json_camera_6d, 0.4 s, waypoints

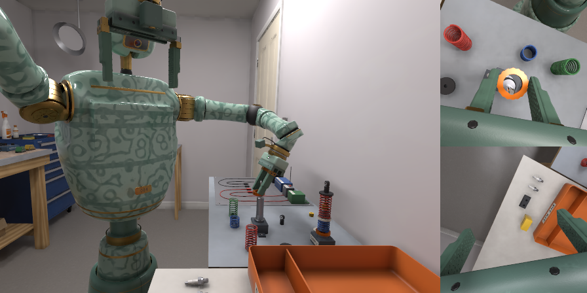R -137 -122 435, -3 99 13, 76 -7 65, 110. L 128 141 805, -48 88 2, -21 -13 97, 39. Base. Camera 1242, 3 -99 -13
{"right": {"position": [-0.137, -0.122, 0.435], "rotation": [-0.653, -0.115, 0.748, 0.756, -0.066, 0.651], "gripper": 0.110}, "left": {"position": [0.128, 0.141, 0.805], "rotation": [-0.854, -0.458, -0.247, -0.210, -0.130, 0.969], "gripper": 0.039}, "base": [0.000, 0.000, 0.000]}

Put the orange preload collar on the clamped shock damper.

{"right": {"position": [-0.138, -0.122, 0.436], "rotation": [-0.653, -0.115, 0.749, 0.757, -0.065, 0.650], "gripper": 0.110}, "left": {"position": [0.132, 0.146, 0.804], "rotation": [-0.855, -0.457, -0.247, -0.211, -0.129, 0.969], "gripper": 0.029}, "base": [0.000, 0.000, 0.000]}
